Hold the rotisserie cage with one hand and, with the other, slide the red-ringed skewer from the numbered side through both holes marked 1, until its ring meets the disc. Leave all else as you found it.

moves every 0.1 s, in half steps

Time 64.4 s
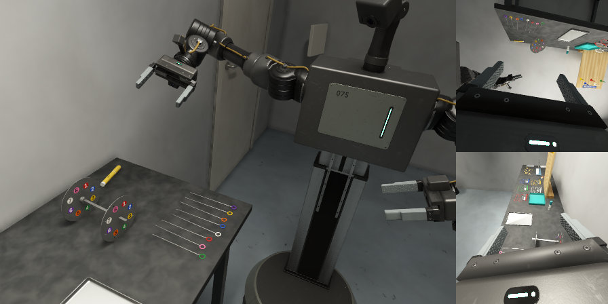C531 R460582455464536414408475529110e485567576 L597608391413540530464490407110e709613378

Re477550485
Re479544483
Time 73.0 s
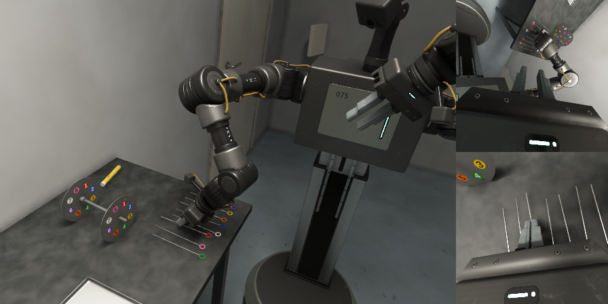C531 R479675437447581524541500591002e492569444 L569564397449579535415447497022e665532382

R528406492499500487500e496414528
R547406484500498480500
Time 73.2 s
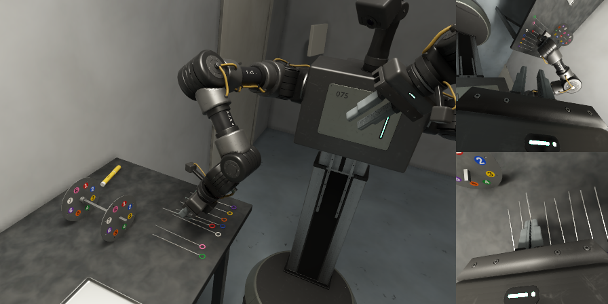C531 R481665437450583524541499591002e491561448 L569564397449579535415447497022e665532382

R562412477500498473500
R576416472501498467500
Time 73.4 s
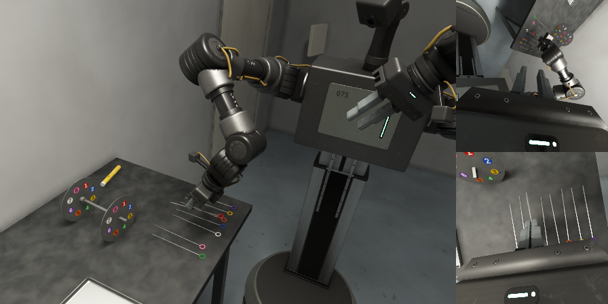C531 R488656434457587523540495592002e491552451 L569564397449579535416447497022e665532381

R583418467500498463500
R587420466500498461500
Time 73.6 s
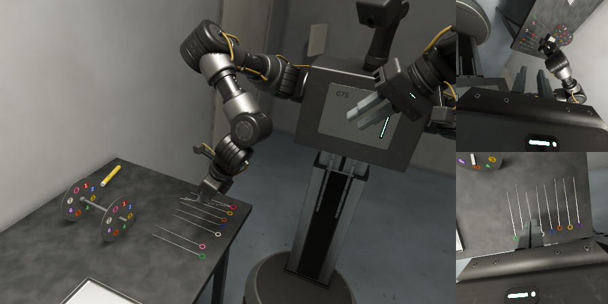C531 R496648431468592523538490592002e491546454 L569564397449579535416447497022e665532381

R587420468501498459500e507450526
R589418466501496459500
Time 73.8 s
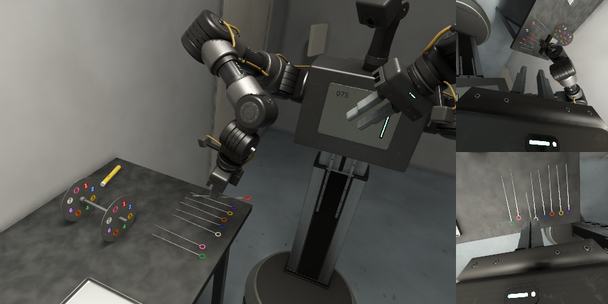C531 R505639428481596523535485592002e492541457 L569564397449579535416447497022e665532381

R589416466501496459500
R589416466500498461500
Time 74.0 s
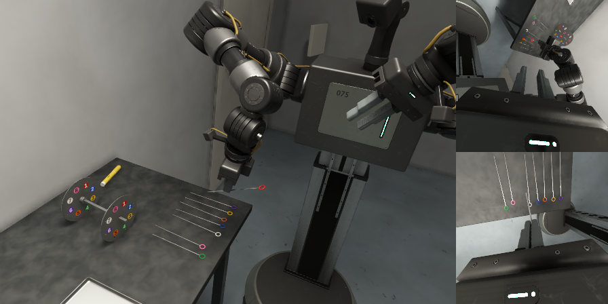C531 R514631425494597522531480593002e493537459 L569564397449579535416447497022e665532381

R589416466500498461500
R589416466500498461500
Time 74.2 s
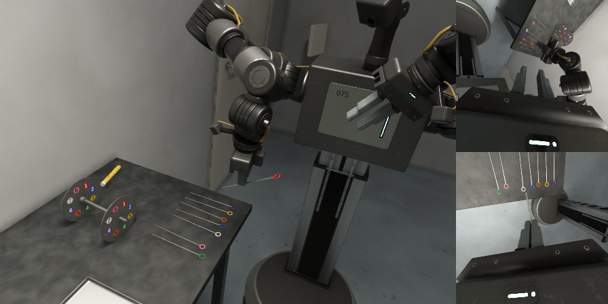C531 R523622421507597523528477593002e494534460 L569564397449579535416447497022e665532381

R587416466501498459500e514482503
R585416468500498461500
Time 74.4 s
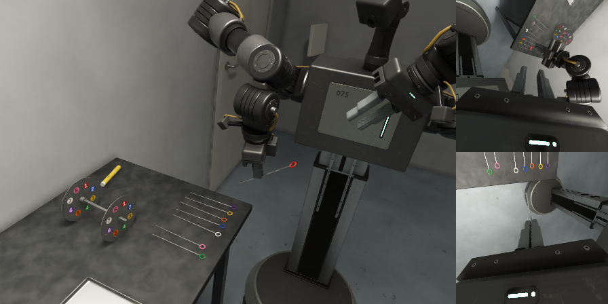C531 R532613418520595523524473593002e495532460 L569564397449579535416447497022e665532381

R581416469499498467500
R570422468499498475500
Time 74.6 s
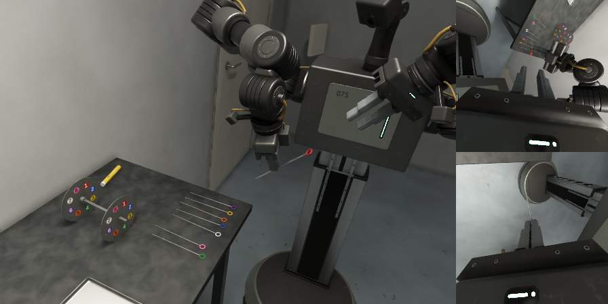C531 R540605415531592523519470594002e497530460 L569564397449579535416447497022e665532381

R560428470500498484500
R546440475500500490500
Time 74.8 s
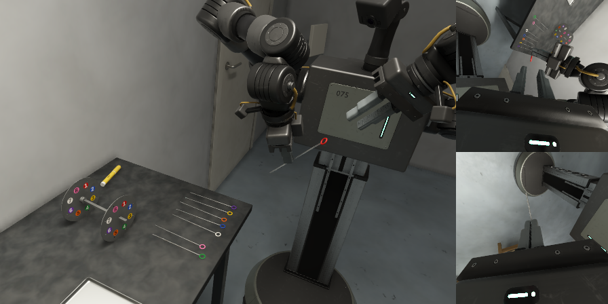C531 R547597412537590523517469594002e501528458 L569564397449579535415447497022e665532381

R535454481
R519474488
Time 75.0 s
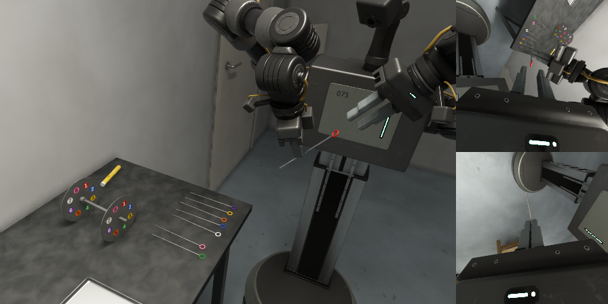C531 R550592409538590523516469594002e504526457 L569564397449579535416447497022e665532381

hold
hold
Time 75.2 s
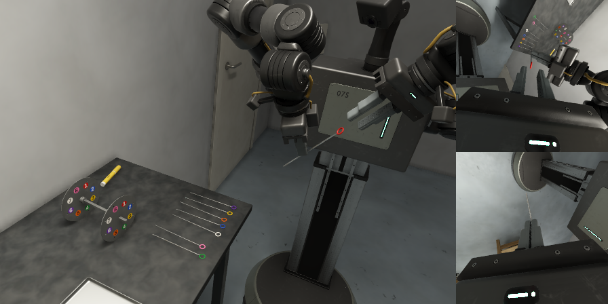C531 R551591409538589523516469594002e506525457 L569564397449579535416447497022e665532381

hold
hold
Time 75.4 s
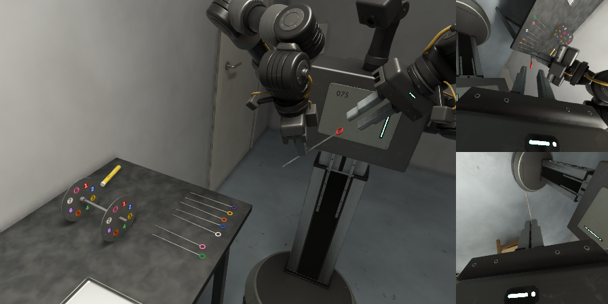C531 R551591409538589523516469594002e506525457 L569564397449579535416447497022e665532381

L494514509
L486528515
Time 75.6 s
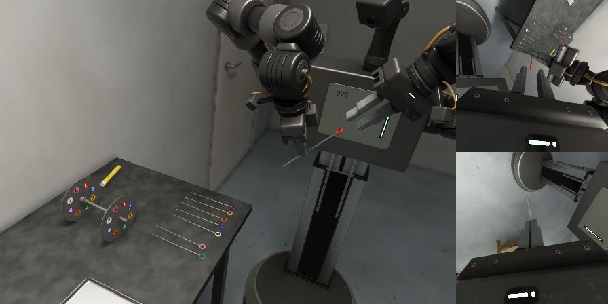C531 R551591409538589523516469594002e506525457 L569565397449579535416447497022e664533381

L482532517
L482528515
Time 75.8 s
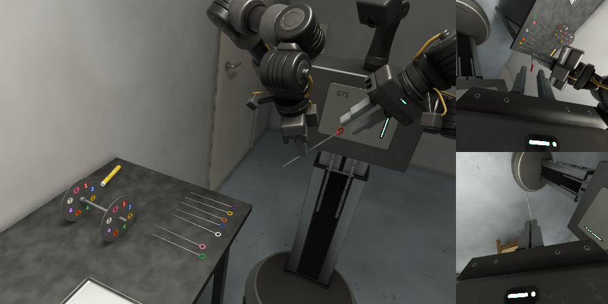C531 R551591409538589523516469594002e506525457 L567569399449579535415447497022e663535380

L485524511
L490518510
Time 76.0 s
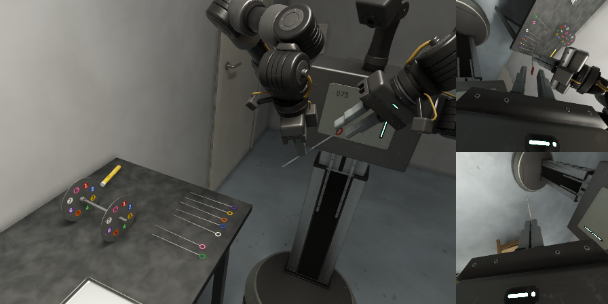C531 R551591409538589523516469594002e506525457 L565571400449579535415447497022e662536379

L494510507
hold
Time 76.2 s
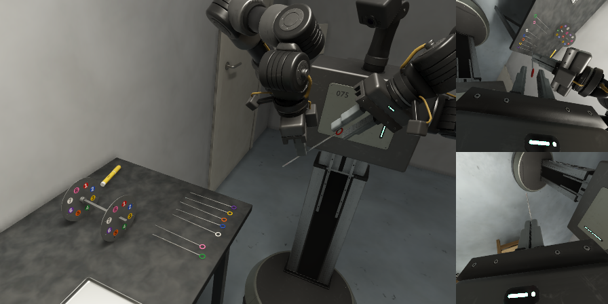C531 R551591409538589523516469594002e506525457 L565573401449579535415447497022e661537379

hold
L500500500498498500478
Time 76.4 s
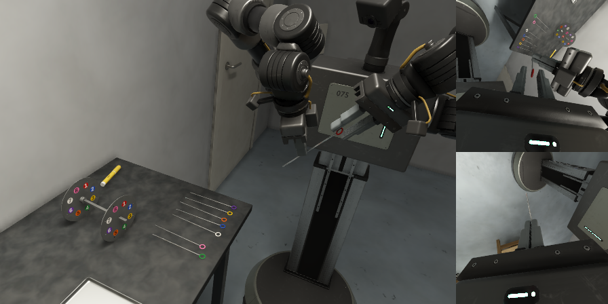C531 R551591409538589523516469594002e506525457 L564573401449579535416447497022e661537379

hold
hold
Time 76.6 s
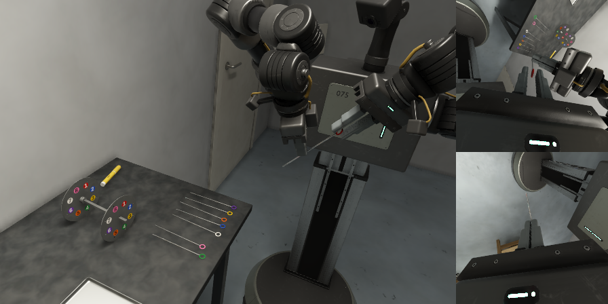C531 R551591409538589523516469594002e506525457 L564573401449579534415447497010e661537379

hold
hold
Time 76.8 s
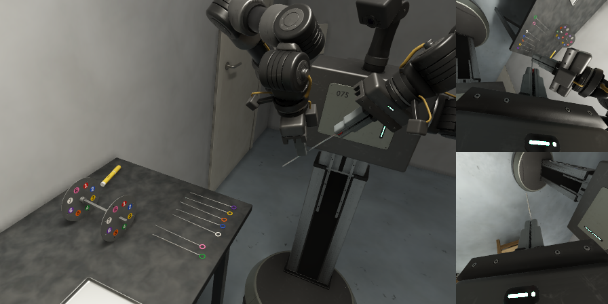C531 R551591409538589523516469594002e506525457 L564573401449579534415447496003e661537379

hold
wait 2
R500500500500500500527
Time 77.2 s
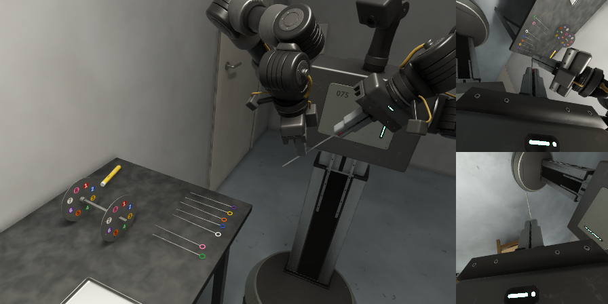C531 R551591409538589523516469594002e506525457 L564573401449579534415447496003e661537379

hold
hold
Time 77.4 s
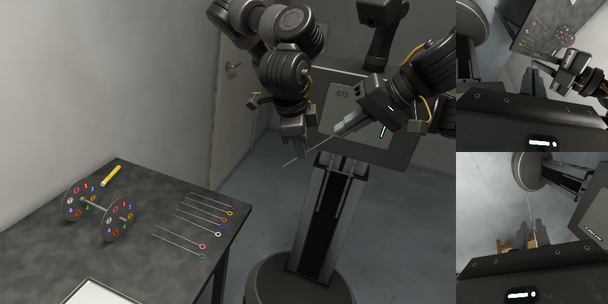C531 R551591409538589523516469594024e506525457 L565573401449579534415447496003e661537379

hold
hold
hold
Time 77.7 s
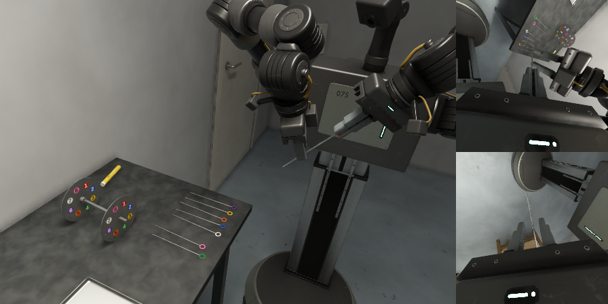C531 R551591409538589523516469594029e506525457 L565573401449579534415447496003e661537379

R485492505
R457480511
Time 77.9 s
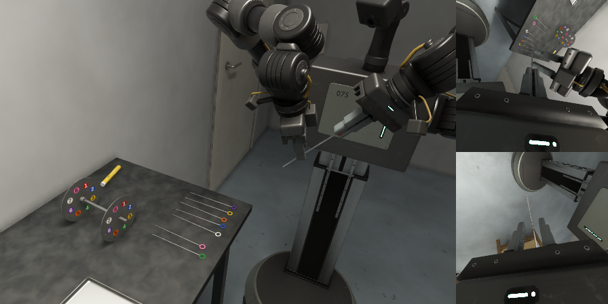C531 R550590409538589523516469594029e505525457 L565573401449579534415447496003e661537379

R427480517500502502500
R405496520497502505500
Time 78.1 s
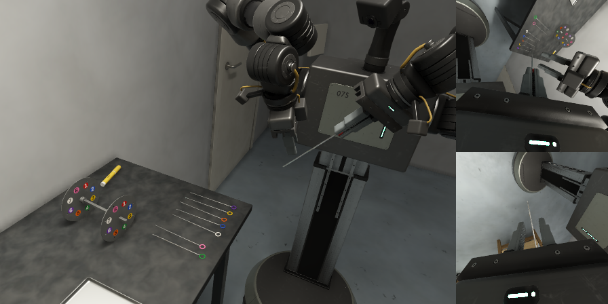C531 R543588410538590523517469594029e505522461 L565573401449579534415447496003e661537379

R395518522494504509500e472488543
R392536523494506511500
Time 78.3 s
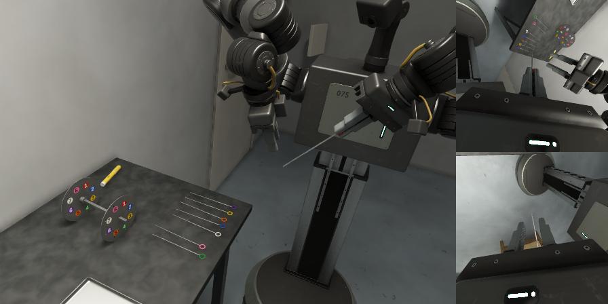C531 R532590413536591520519472594029e502521465 L565573401449579534415447496003e661537379

R394546524493506513500
R394548524493508515500
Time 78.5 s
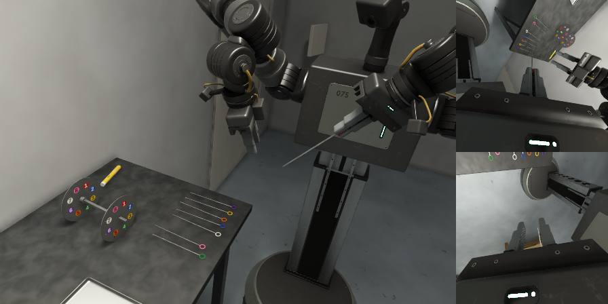C531 R521594415533593517522475594029e497523469 L564573401449579534415447496003e661537379

R395548522493508515500
R394548524493506515500
